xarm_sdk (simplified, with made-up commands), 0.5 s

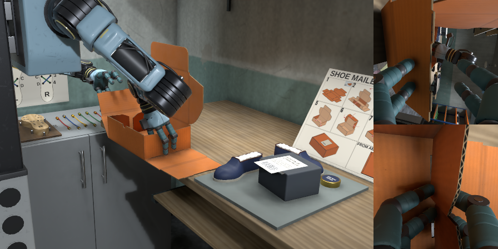R 373 -128 891, 28 -28 -92, 4 -95 30, 0, tips 19 -8 129, 19 7 130, -19 9 131, -19 -5 128. L 343 205 1020, 18 -96 -22, 4 -22 98, 56, tips 19 36 131, 19 -36 131, -19 -38 131, -19 36 131. Base. Camera -276 -1204 1376, 53 79 -31, 83 -55 1
right.set_servo_cartesian([373.3, -128.2, 891.3, 161.9, -14.6, 7.1])
right.set_gripper_position(0)
right.move_thumb(18.5, -8.2, 128.8)
right.move_index(18.6, 6.5, 129.9)
right.move_middle(-18.6, 8.8, 131.1)
right.move_ring(-18.6, -4.8, 128.3)
left.set_servo_cartesian([342.9, 205.2, 1019.9, 102.7, 0.0, 10.5])
left.set_gripper_position(425)
left.move_thumb(18.8, 36.0, 131.0)
left.move_index(18.6, -36.1, 131.3)
left.move_middle(-18.6, -37.6, 130.8)
left.move_ring(-18.6, 35.6, 131.2)
base.move(0.0, 0.0, 0.0)

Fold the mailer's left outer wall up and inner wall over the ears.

right.set_servo_cartesian([373.5, -128.8, 884.3, 161.5, -14.5, 7.1])
right.move_thumb(18.5, -5.6, 128.0)
right.move_index(18.6, -4.6, 124.9)
right.move_middle(-18.6, -4.9, 125.1)
right.move_ring(-18.6, 3.2, 125.5)
left.set_servo_cartesian([346.9, 142.5, 1040.2, 78.8, 0.5, 3.1])
left.set_gripper_position(424)
left.move_index(18.6, -35.8, 131.3)
left.move_middle(-18.6, -33.1, 130.7)
left.move_ring(-18.6, 35.8, 131.2)
